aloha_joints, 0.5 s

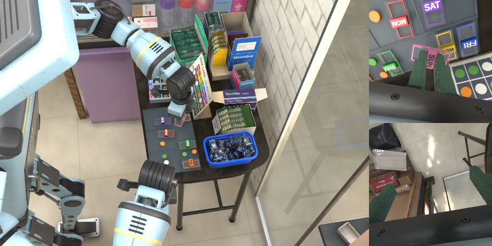R joints 73 39 -67 116 70 -102 70, 400 -164 950, 0 0 -100, 0 100 0, 110. L joints 65 37 -75 82 60 -76 19, 483 242 766, 1 0 -100, 43 90 1, 12. Torso joints 491. Base. Camera 415 -580 2066, 5 52 -85, 100 -6 2
[1.137, 0.647, -1.317, 1.432, 1.054, -1.325, 0.332, 0.11, 1.282, 0.677, -1.168, 2.025, 1.219, -1.785, 1.226, 1.00, 0.491, 0.000, 0.000, 0.000]

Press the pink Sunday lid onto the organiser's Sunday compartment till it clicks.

[1.116, 0.878, -1.368, 1.566, 1.122, -1.228, -0.342, 0.07, 1.281, 0.677, -1.170, 2.024, 1.218, -1.785, 1.225, 1.00, 0.491, 0.000, 0.000, 0.000]
